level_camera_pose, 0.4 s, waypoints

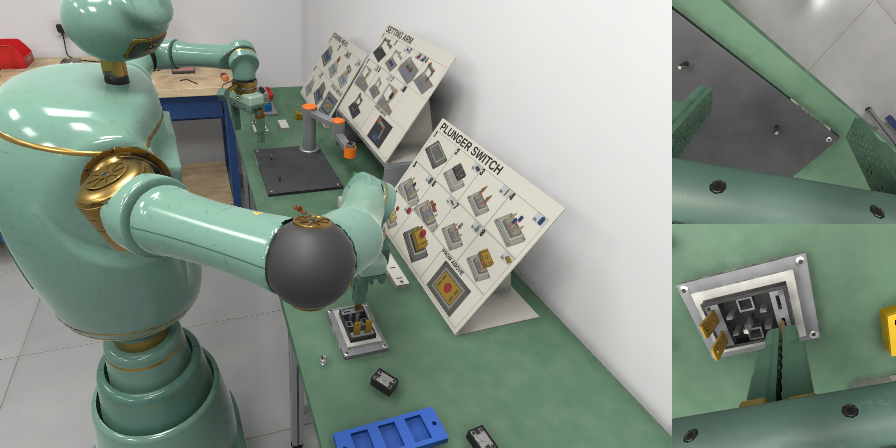R 67 574 617, 0 100 0, -28 0 96, 1. L -233 510 1227, 1 100 0, -69 0 73, 110. Base. Camera 1537, 2 56 83, 100 -4 0
R517643404500600500472500596001 L442628557501600500431500573110 B500500500

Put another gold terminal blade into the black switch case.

R517647404500600500472500596000
